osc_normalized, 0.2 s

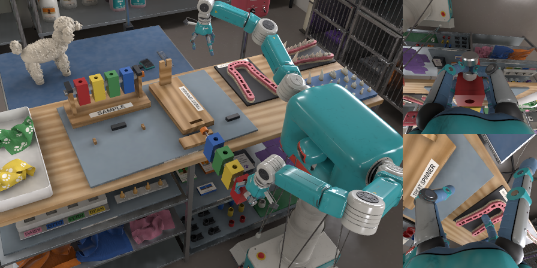R 214 -767 221, 1 -2 -100, -100 -5 -1, 74, tips 0 -43 123, 93 0 111, 0 44 123, -93 0 111. L 425 51 133, 3 -30 -95, 65 73 -21, 36, tips 0 9 121, 10 0 123, 0 -40 123, -39 0 122. Base. Camera 1023 741 1256, -35 -63 -69, -90 44 6

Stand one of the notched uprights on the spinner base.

[0.000, 0.000, 0.000, 0.000, 0.000, 0.000, -0.17, 0.000, 0.000, 0.000, 0.000, 0.000, 0.000, 0.000, 0.000, 0.000, 0.000, 0.000, 0.000, 0.000, 0.000, 0.000, 0.000, 0.000, 0.000, 0.66, 0.000, 0.000, 0.000, 0.000, 0.000, 0.000, 0.000, 0.000, 0.000, 0.000, 0.000, 0.000, -0.055, 0.000, 0.000]
